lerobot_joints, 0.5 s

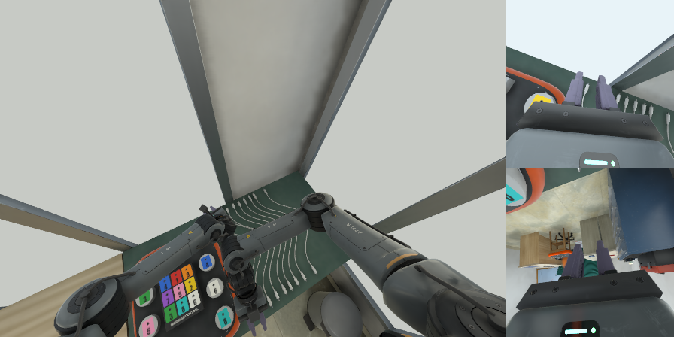R joints 50 15 -95 101 -81 6 1, 121 -1 1015, -72 8 -69, -11 -99 0, 26. L joints 61 9 -102 76 -39 -71 -34, 574 14 1005, 75 17 -64, 22 -98 0, 26. Torso joints 643. Base. Camera 224 -33 1766, 51 -27 -82, -46 -89 0
{"right_j1.pos": 50.3, "right_j2.pos": 14.7, "right_j3.pos": -94.6, "right_j4.pos": 100.8, "right_j5.pos": -81.4, "right_j6.pos": 5.5, "right_j7.pos": 0.9, "right_grip.pos": 28, "left_j1.pos": 61.4, "left_j2.pos": 8.6, "left_j3.pos": -102.0, "left_j4.pos": 76.0, "left_j5.pos": -39.1, "left_j6.pos": -70.7, "left_j7.pos": -34.1, "left_grip.pos": 28, "t1.pos": 643.0, "forward.pos": 0.0, "left.pos": 0.0, "turn_left.pos": 0.0}

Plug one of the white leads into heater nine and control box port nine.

{"right_j1.pos": 50.2, "right_j2.pos": 14.7, "right_j3.pos": -94.8, "right_j4.pos": 100.5, "right_j5.pos": -81.2, "right_j6.pos": 5.5, "right_j7.pos": 0.7, "right_grip.pos": 28, "left_j1.pos": 61.4, "left_j2.pos": 8.5, "left_j3.pos": -102.3, "left_j4.pos": 75.8, "left_j5.pos": -38.5, "left_j6.pos": -70.6, "left_j7.pos": -34.3, "left_grip.pos": 28, "t1.pos": 590.1, "forward.pos": 0.0, "left.pos": 0.1, "turn_left.pos": 0.0}
